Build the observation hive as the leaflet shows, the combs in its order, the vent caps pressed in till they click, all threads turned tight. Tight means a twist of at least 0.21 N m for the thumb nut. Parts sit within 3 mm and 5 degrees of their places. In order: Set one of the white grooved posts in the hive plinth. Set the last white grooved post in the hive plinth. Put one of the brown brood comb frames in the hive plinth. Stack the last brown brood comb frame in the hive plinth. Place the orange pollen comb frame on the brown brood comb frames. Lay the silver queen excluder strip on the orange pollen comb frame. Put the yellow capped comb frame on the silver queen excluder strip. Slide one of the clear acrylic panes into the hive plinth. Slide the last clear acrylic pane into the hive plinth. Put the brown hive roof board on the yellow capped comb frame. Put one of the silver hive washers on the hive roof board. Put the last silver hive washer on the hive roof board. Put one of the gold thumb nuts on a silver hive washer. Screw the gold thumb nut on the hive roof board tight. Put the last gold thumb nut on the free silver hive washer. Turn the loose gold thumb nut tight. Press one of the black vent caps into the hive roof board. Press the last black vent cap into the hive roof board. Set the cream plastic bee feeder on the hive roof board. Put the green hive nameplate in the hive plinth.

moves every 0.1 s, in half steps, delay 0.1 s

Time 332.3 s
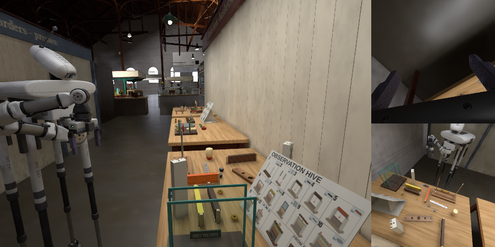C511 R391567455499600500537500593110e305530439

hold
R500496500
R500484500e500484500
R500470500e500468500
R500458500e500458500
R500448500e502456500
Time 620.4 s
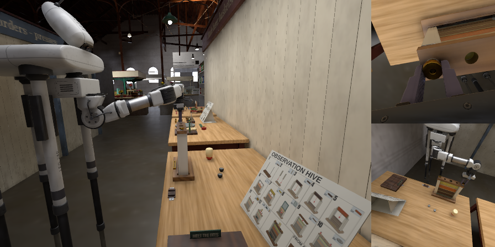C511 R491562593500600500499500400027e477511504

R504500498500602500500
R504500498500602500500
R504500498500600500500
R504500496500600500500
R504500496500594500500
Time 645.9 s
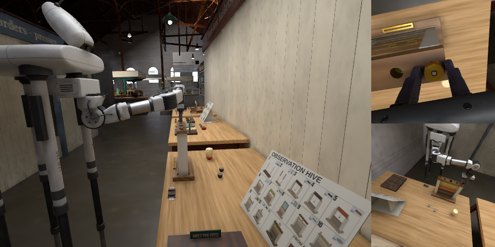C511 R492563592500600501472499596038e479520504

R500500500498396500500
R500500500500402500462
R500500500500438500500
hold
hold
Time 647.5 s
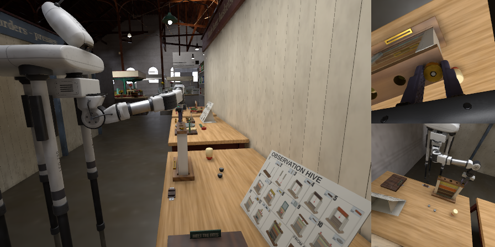C511 R492563593500600500524500597027e479519504

R502500498500606500500
R502500496500606500500
R502500496500604500500
R502500496500604500500
R500500496500606500500
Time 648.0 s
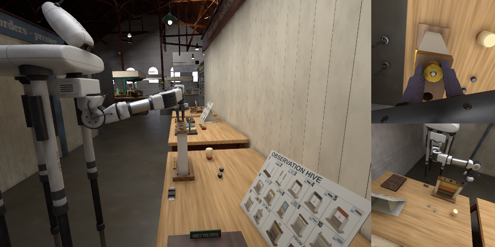C511 R492563593500600500597500524027e478517504

R500500496502606500500
R500500496502606500500
R500500496500604500500
R500500496500604502500
R500500496500606502500
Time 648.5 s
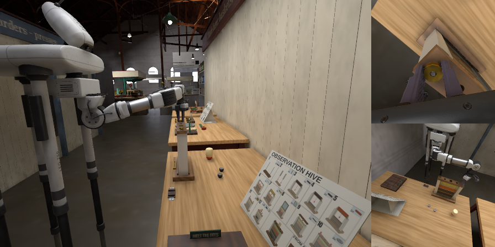C511 R492563593501600500574500433027e478514504

R498500496500606502500e500498498
R498500496500604502500
R498500496500604502500
R498500498500606502500
R498500498502606502500
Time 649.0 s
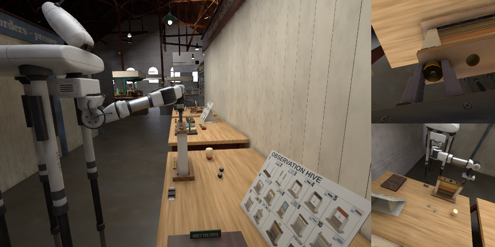C511 R492564593500600500485500401027e478512504

R498500498502604502500
R498500498500604500500
R498500498500604500500
R498500498500606500500
R500500498500598500500
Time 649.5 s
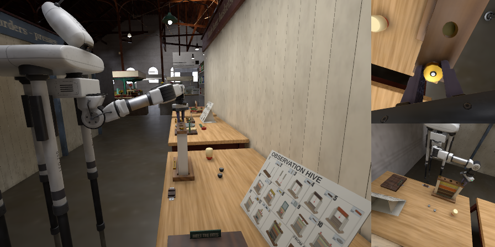C511 R492564593500600500409500458027e477509504

R500500500500562500500
hold
R500500500
hold
R500500500500500500511
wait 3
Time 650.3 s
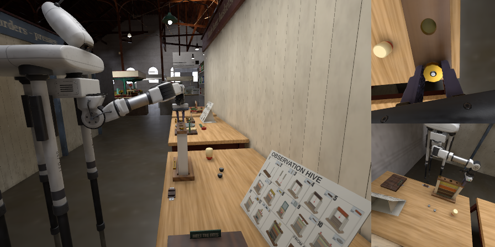C511 R492564593500600500401500484027e476508504

R500500500500492500500
R500500500500456500500
R500500500500418500500
R500500500500398500500
R500502500500394500500
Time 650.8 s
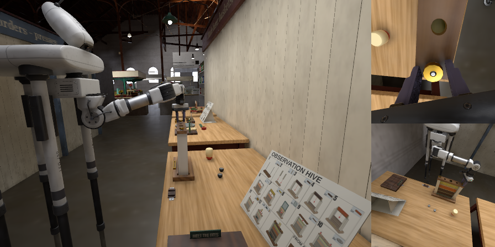C511 R492564593500600500416500445038e477509504

R500500500500396500500
R500500500500396500500
R500500500500396500500
R500500500500394500500
R500500500500394500500
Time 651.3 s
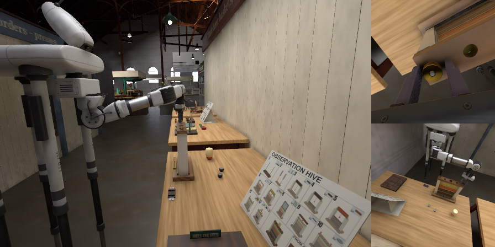C511 R492564593500600500489500401038e478512504

R500500500500396500500
R500500500500396498500
R500500500500396498500e504516500
R500502500500396500500
R500502500500394500500
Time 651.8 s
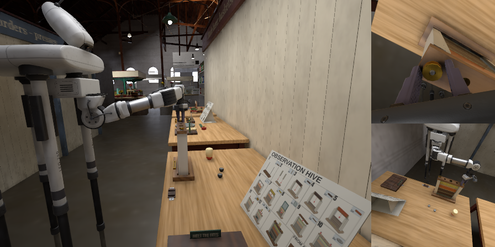C511 R492564593500600500577500436038e478515504

R500500500500394500500
R500498500500396500500
R500500500500396500500
R500500500500396500500
R500500500500396500500
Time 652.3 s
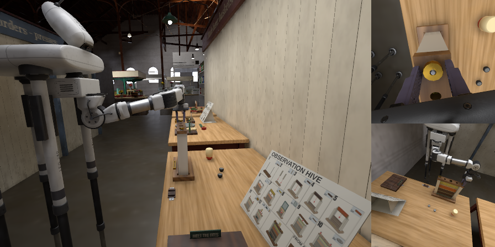C511 R492564593500600501596500528038e479517504

R500500500500402500462
R500502500500438500500
hold
hold
hold
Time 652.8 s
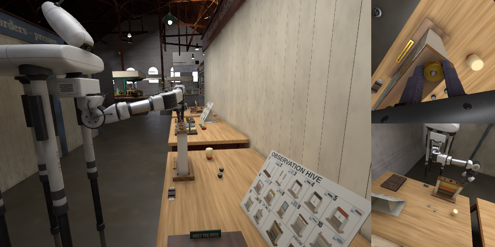C511 R492564593500600501558500581028e479519504

hold
hold
R498500498500522500500
R498500498500542500500
R498500498500548500500
R498500498500544500500
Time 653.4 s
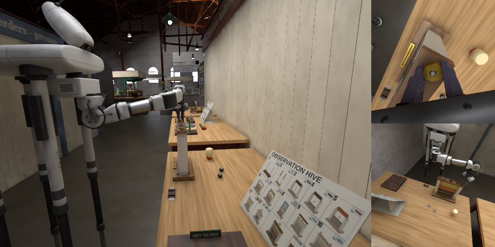C511 R492564593500600501575500566027e479518504

R498500498500542500500
R498498498500542500500
R498498498500542500500
R498498498500540500500
R500498498500528500500
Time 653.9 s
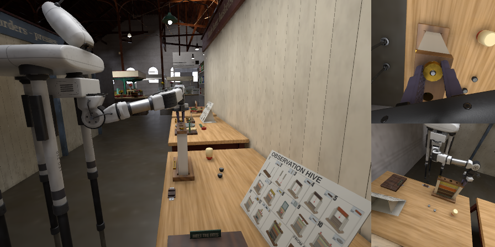C511 R492564593500600501594500535027e479517503

hold
hold
R500500500500500500500
hold
hold
hold
R500500500500500500518
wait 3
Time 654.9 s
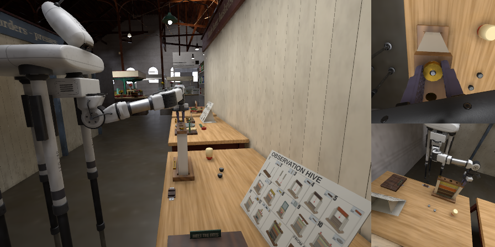C511 R492564593500600501595500532028e479517504

hold
hold
hold
hold
R500476498500502500500
R502452496500504500500
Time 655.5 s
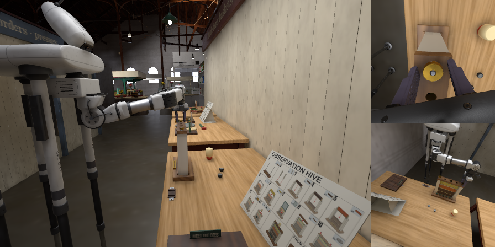C511 R492562593500600501595500531045e479516504

R517442481500504500500
R534452459500504500503
R556486436500506500500
R571526419500510500500
R577546411498510500500
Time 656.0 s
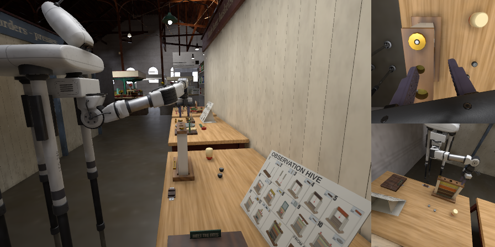C511 R503555580500600501597499525048e480513493

R577546411498510500500
R577544413500510500500
R577546411500512500503
R577546411500512500500
R577546413500510500500
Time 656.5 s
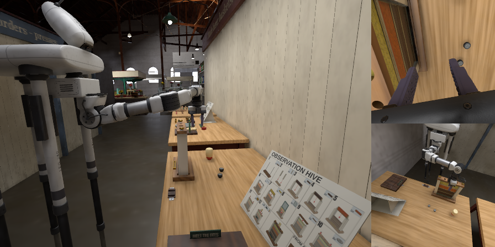C511 R524568556500600501599500515051e483520475

R577546411498510500500
R575548411498510500503
R571556417500510500500
R567566422500510500500
R559584434500508500500
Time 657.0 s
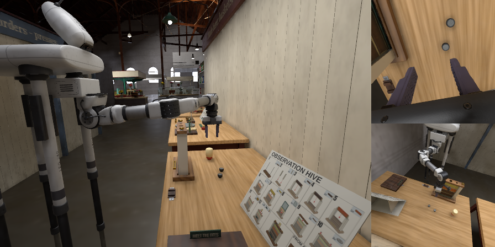C511 R544583533500600500600500506054e483527466

R546600448500506498500
R529614467
R515620483
R504618494498500500500
R500612498
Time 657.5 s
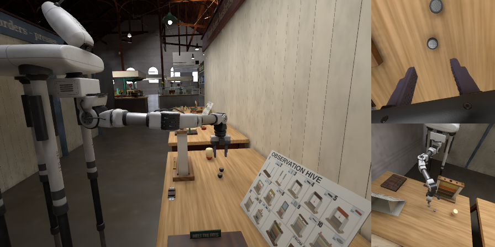C511 R551613524500600500600500503054e483542467

R498596502
R500578500
R500554500
R500536500
R500518500
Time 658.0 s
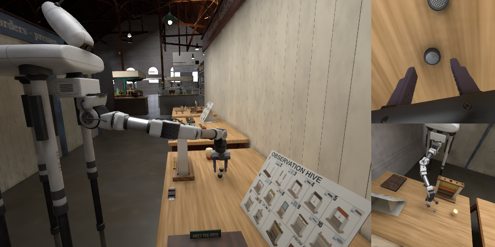C511 R551631525500600500600500503054e482551471

R500506500
hold
hold
R500502502
R500506506
R500508508
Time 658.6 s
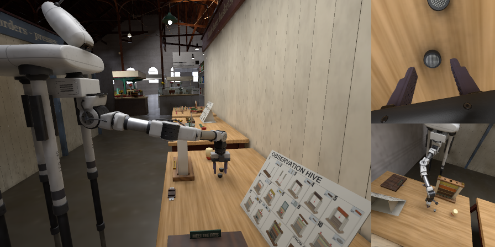C511 R551633525500600500600500503054e482552471

R502508508
R502508506
R500510504
R500510500
R500510500
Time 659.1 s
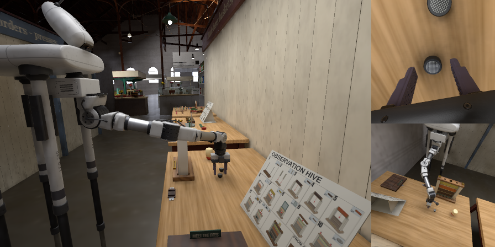C511 R551635526500600500600500503054e481554474

R500510500
R500512500
R500510500
hold
hold
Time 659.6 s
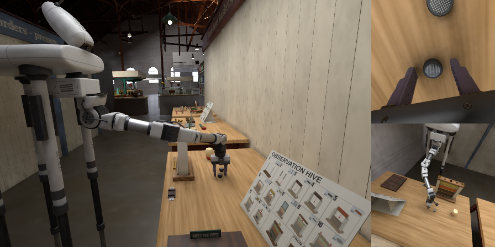C511 R551638526500600500600500503054e481555475

R500498500500500500460
R500500500500500500460
R500500500500500500460
hold
R500500500500500500460
R500500500500500500463
hold
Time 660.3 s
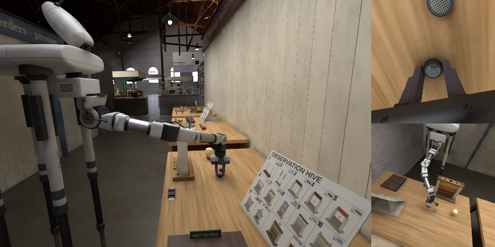C511 R551638526500600500600500503029e481555475

hold
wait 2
R500476500
R500450500
R500422498
R500406500
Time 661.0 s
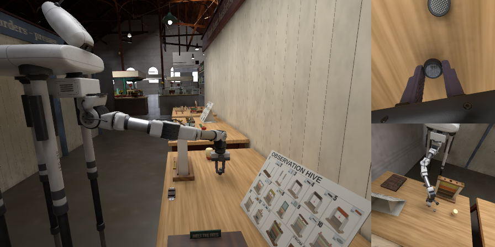C511 R551628526500600500600500503029e482550471

R500396502500502500500
R496394500500502502500e503452478
R486390503e503456480
R474392507500500504500e501452480
R457394512500500506500e499446476
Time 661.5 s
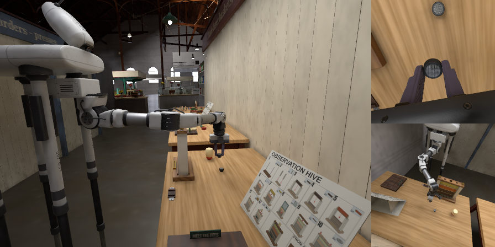C511 R549602527500600500600500502029e483539466

R441400518500500506500
R425408523500500508500
R413416527500500510500
R407422528500500512500
R403424528500500512500
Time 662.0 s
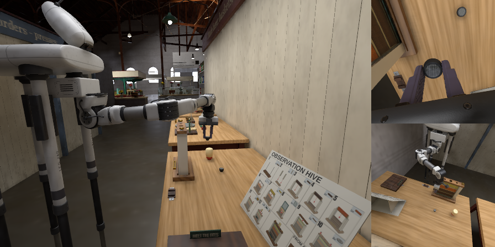C511 R528575533493600499600507502029e482524459

R401424530502500512500
R399424530502500512500e492454496
R403428528500500512500e490440504
R411434527500500512500e490448506
R425452523500500510500
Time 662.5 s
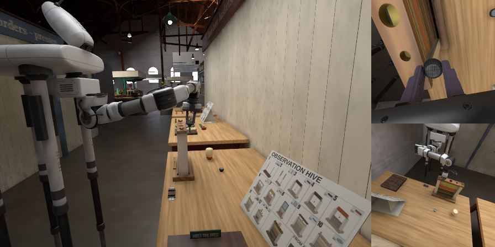C511 R502555540484599499599516503029e479511458

R441474518502500508500
R466502511
R488520506
R500518502
hold
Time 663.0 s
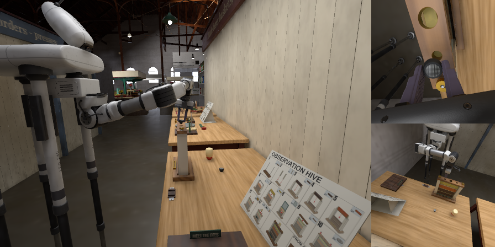C511 R494555543480598499598520503029e479511458

R500502500
hold
hold
R500504500
R500508500
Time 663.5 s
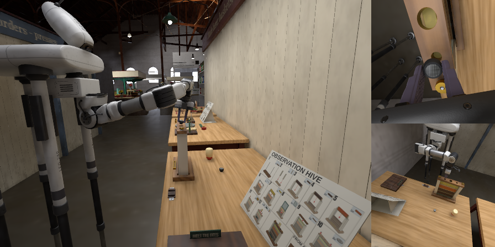C511 R494555543480598500598520503029e479511458

R500510500
R500510500498498500500
R500510500
R500510500500500500500
R500510500
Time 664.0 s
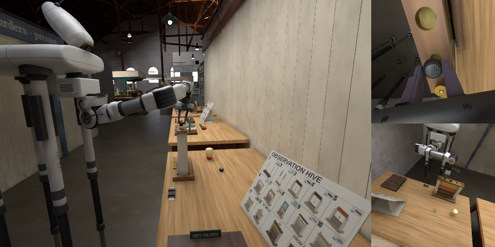C511 R494558543480598499598520503029e480512458

R500510500
R500510500
R500510500
R500510500
R500508500
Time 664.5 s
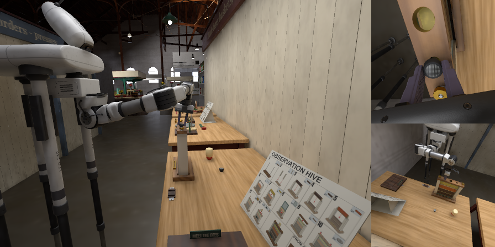C511 R494561543480598499598520503029e480514457

hold
R502502500
R502502500
R504502500500500498500
R502502500500500492500
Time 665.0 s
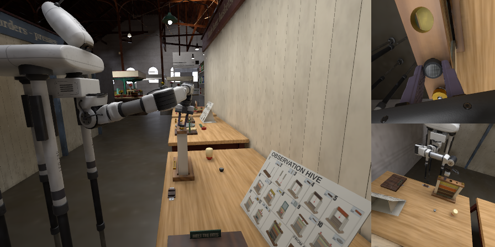C511 R494561543480598499598520503029e480514457

R500502500501500486500
R500502500501500482500
R498504500501500480500
R498504500501500482500
R498506500501500486500
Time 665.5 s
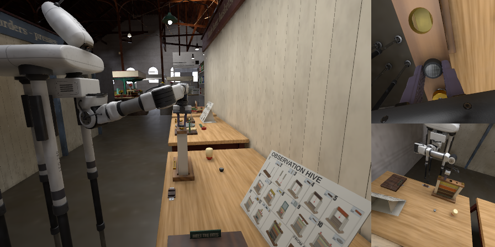C511 R494562543496600500600504503029e478511455

R498506500500500492500
R500508500500500496500
R500508500
R500508500
R500500500
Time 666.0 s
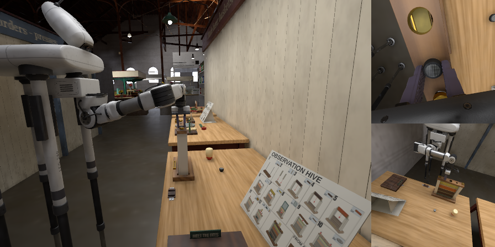C511 R494564543501600500600499503029e478510454

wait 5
R500504500
R500506500
R500508500
R500512500
R500514500
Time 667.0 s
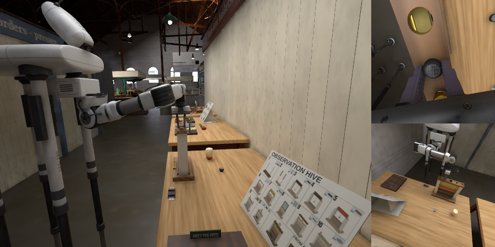C511 R494564543500600500600500503029e478511454

R500514500
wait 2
R500510500
R500506500
R500502500
R500498500
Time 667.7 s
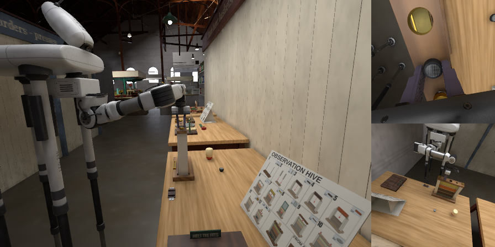C511 R494564543500600499600500503029e478511454

hold
hold
hold
R500498500500500500514
hold
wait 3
